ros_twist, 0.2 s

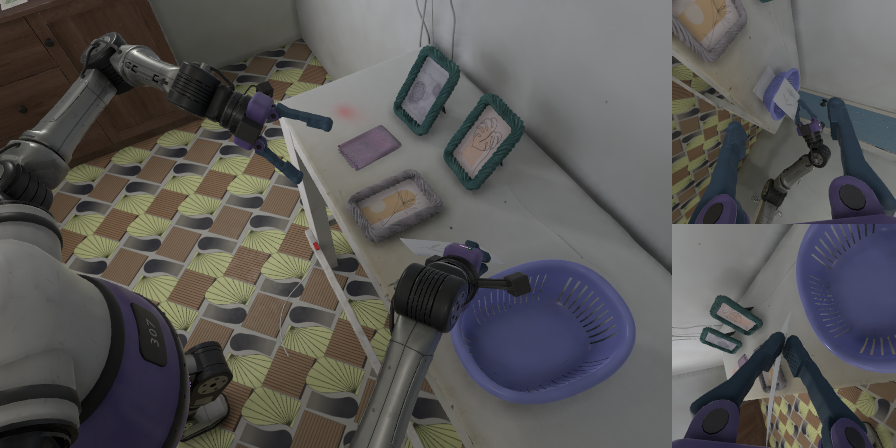R 705 -178 205, 66 35 -67, -49 -47 -73, 1. L 544 94 294, 65 -57 -50, 60 -1 80, 100. Camera 414 -456 865, 15 56 -81, 91 -41 -11

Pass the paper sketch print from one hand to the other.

right_twist: {linear: {x: -0.033, y: 0.105, z: -0.022}, angular: {x: 0.62, y: 0.13, z: -0.20}}
right_gripper: {position: 0.000}
left_twist: {linear: {x: 0.011, y: -0.027, z: -0.010}, angular: {x: 0.00, y: 0.00, z: 0.00}}
left_gripper: {position: 0.093}
